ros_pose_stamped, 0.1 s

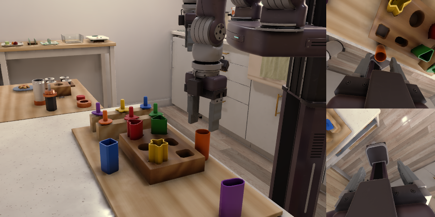R 284 -98 241, 0 0 -100, 0 -100 0, 94. L 292 368 114, 0 0 -100, 65 -76 0, 58. Base. Camera 406 1091 397, -2 -95 -32, -100 2 1
right_pose: {position: {x: 0.2839, y: -0.0978, z: 0.2407}, orientation: {x: 1.000, y: 0.000, z: -0.001, w: 0.001}}
right_gripper: {position: 0.0940}
left_pose: {position: {x: 0.2919, y: 0.3684, z: 0.1143}, orientation: {x: 0.939, y: 0.344, z: 0.001, w: 0.002}}
left_gripper: {position: 0.0580}
base: {forward: 0.0000, left: 0.0000, turn_left: 0.000}

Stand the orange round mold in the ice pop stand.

left_pose: {position: {x: 0.2906, y: 0.3672, z: 0.0954}, orientation: {x: 0.939, y: 0.344, z: 0.001, w: 0.002}}
base: {forward: 0.0001, left: 0.0001, turn_left: 0.000}
